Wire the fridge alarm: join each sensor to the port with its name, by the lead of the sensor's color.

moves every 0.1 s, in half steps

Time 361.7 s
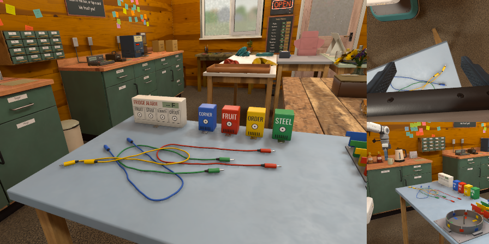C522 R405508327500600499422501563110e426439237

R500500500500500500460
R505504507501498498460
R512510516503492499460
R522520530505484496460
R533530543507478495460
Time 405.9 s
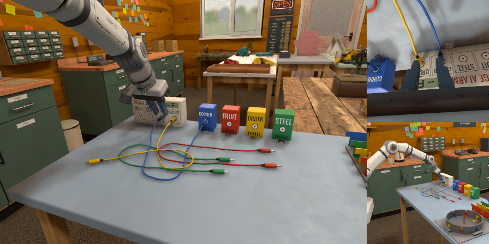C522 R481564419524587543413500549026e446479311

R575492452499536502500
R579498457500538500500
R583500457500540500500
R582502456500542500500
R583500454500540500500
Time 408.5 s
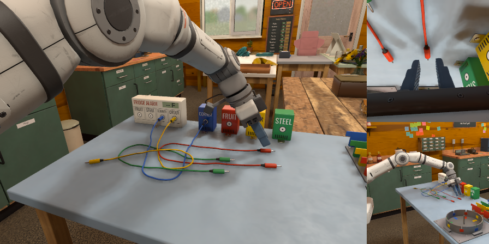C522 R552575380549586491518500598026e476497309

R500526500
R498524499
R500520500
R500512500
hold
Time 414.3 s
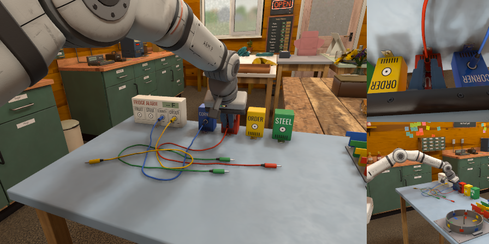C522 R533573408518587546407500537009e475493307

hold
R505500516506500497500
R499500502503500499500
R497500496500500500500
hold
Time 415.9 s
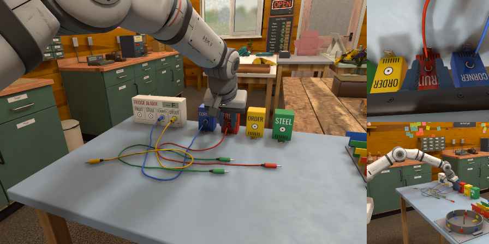C522 R532571406518587546407499537026e474488305

R486460460500512500500
R487468458500522500500
R490480460500528500500
R492492466500534500500
R494496469500538500500
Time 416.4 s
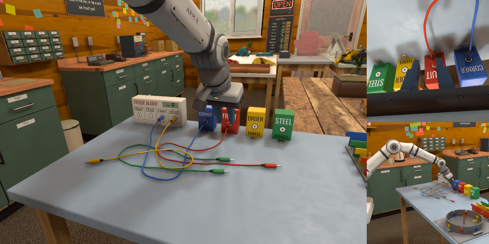C522 R529564396527587541417500555026e468476298

R493502471500540500500
R493500471500540500500
R494502469500540500500
R494500469500542500500
R492502468500542500500
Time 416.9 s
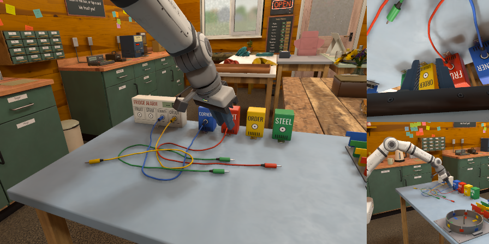C522 R527564388540587529441500581026e463472297

R494500469500540500500
R494502469500540500500
R492502468500540500500
R491502467500540500500
R492504468500540500500
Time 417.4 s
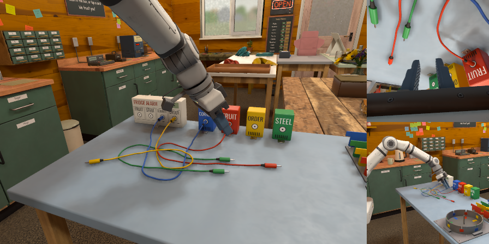C522 R526565380548587513473500596026e460471298

R492506468500540500500
R491512470500540500500
R491514470500538500500
R491516475500532500500
R495514481500524500500
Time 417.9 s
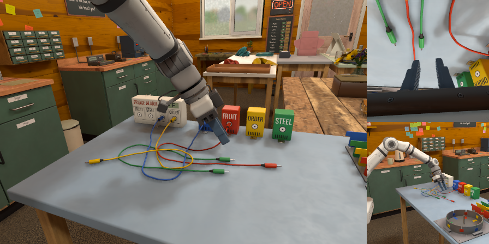C522 R524568372550586497507500600026e459472300

R496510486500516500500
R498506492500508500500
hold
hold
hold
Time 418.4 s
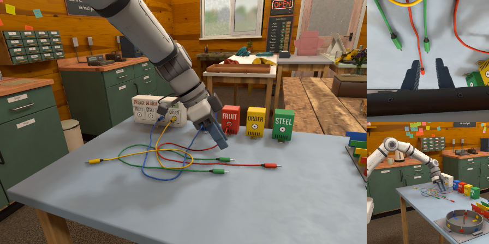C522 R523569371550586493514500599026e459473300

R515504502499502502493
R531510501
R546518503500502500500
R547520501
R536522502
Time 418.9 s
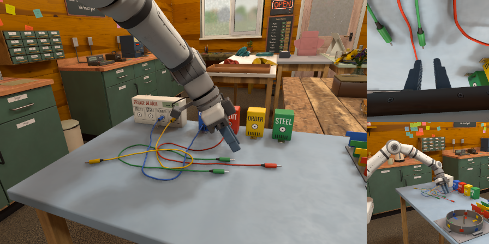C522 R532573371549587492515500599019e464477302

R521526500
R507528499
R503528499
R497522496
R493516492
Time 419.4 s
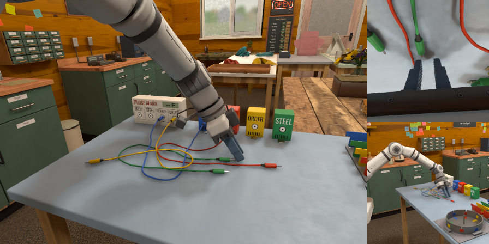C522 R533580371549587492515500599019e466481304

R487508490
R481502494
R476500498
R474498502
R475500504
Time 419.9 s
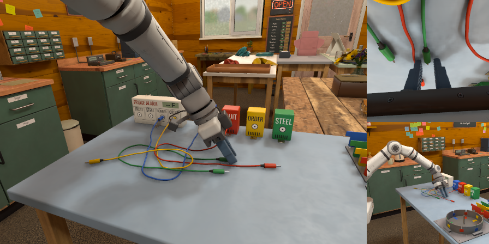C522 R528580370550587492515500599019e464479304

R475502504
R475500504
R476500503
R485500503
R496500500
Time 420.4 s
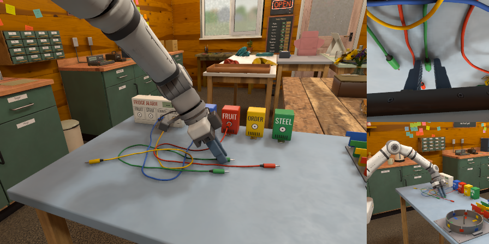C522 R523580371550586492515500599019e461478304

hold
hold
R500498500500500500481
hold
hold
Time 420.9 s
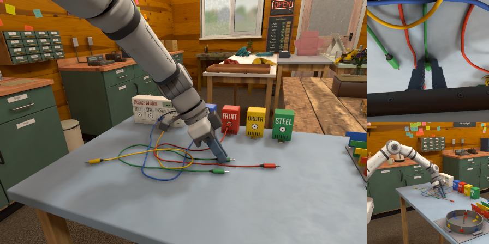C522 R523580370550587492515500599010e461478304

R497500501
hold
R500500500
hold
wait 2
R500484500
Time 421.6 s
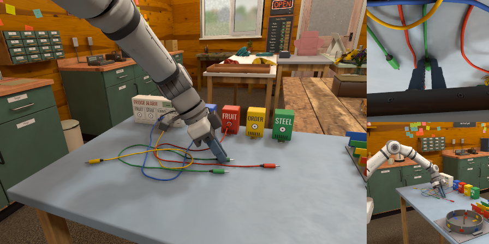C522 R523580371550587492515500599010e461478304

R500468500
R504450500500496500500
R512446500500490500500
R523452499498482499500
R530464500497474501500
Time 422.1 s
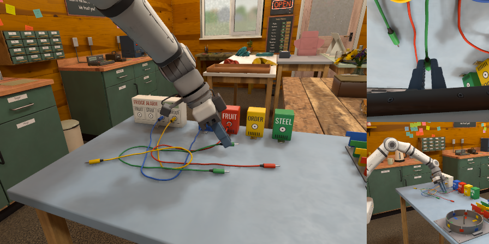C522 R526569371550586496506501600010e460473300

R536480502497468501500
R539488503498464499500
R543496501498462499500
R542498503498462499500
R542500503497462498500
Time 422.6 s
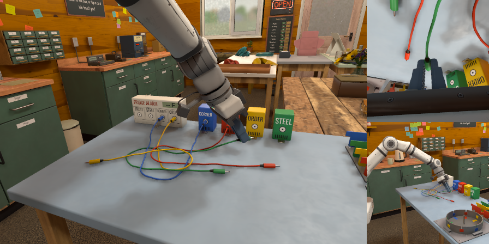C522 R536567372549587511474503596010e465471295

R542500503497462498500
R542500503498462499500
R542498503499462497500
R542498503497462496500
R540500502497462498500
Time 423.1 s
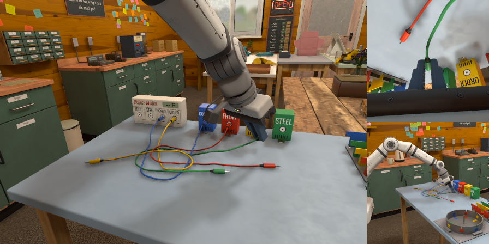C522 R547567373544586525443506582010e471472292

R540502502498462499500
R539500503499462497500
R541500504497462496500
R541502509497460496500
R541508521498460499500
